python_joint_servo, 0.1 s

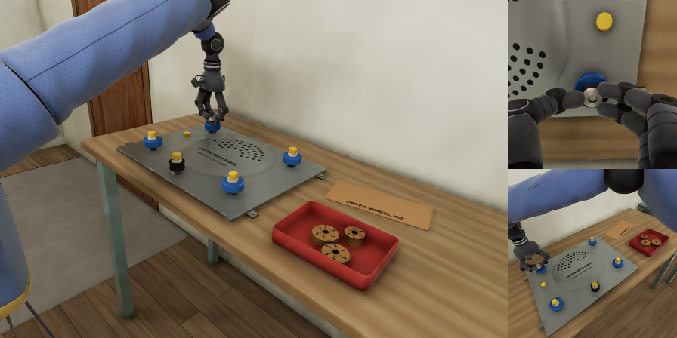R joints 115 -10 -117 64 -72 35 74, 844 244 50, 0 0 -100, -1 100 0, 15, tips 0 -21 158, 15 15 159, -15 17 161. Torso joints 515. Base. Camera 140 -768 466, 60 66 -45, 76 -65 6
arm.servo_j([2.012, -0.178, -2.040, 1.121, -1.259, 0.617, 1.290])
arm.gripper.move(0.015)
arm.move_thumb(0.000, -0.021, 0.158)
arm.move_index(0.015, 0.015, 0.159)
arm.move_middle(-0.015, 0.017, 0.161)
torso.move(0.515)
base.move(0.000, 0.000, 0.000)

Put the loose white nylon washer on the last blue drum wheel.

arm.servo_j([2.005, -0.177, -2.039, 1.124, -1.255, 0.609, 1.294])
arm.gripper.move(0.000)
arm.move_thumb(0.000, -0.016, 0.156)
arm.move_index(0.015, 0.012, 0.157)
arm.move_middle(-0.015, 0.011, 0.157)
